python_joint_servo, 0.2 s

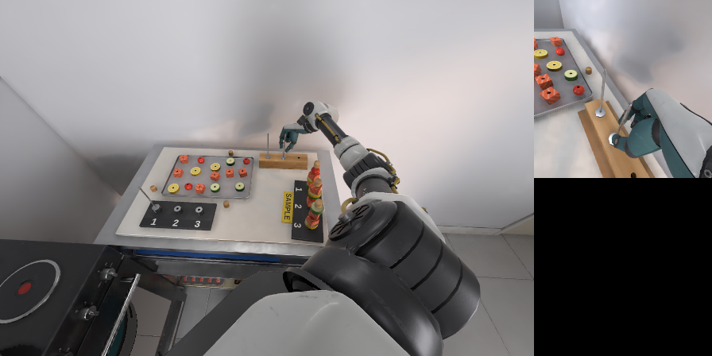R joints 20 54 64 81 -63 -14, 476 -556 103, 4 39 -92, 100 -10 0, 8, tips 15 31 125, 16 64 125, 6 44 74, -10 40 66, -21 39 59. Torso joints 451. Base. Head -43 50. Camera 47 -59 688, 47 -43 -77, -68 -73 0
arm.servo_j([0.353, 0.944, 1.109, 1.407, -1.103, -0.252])
arm.gripper.move(0.008)
arm.move_thumb(0.015, 0.031, 0.125)
arm.move_index(0.016, 0.064, 0.125)
arm.move_middle(0.006, 0.044, 0.074)
arm.move_ring(-0.010, 0.040, 0.066)
arm.move_little(-0.021, 0.039, 0.059)
torso.move(0.451)
base.move(0.000, 0.000, 0.000)
head.move(-0.745, 0.880)

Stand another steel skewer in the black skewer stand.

arm.servo_j([0.377, 0.898, 1.029, 1.386, -1.084, -0.323])
arm.move_index(0.016, 0.063, 0.125)
arm.move_ring(-0.010, 0.040, 0.065)
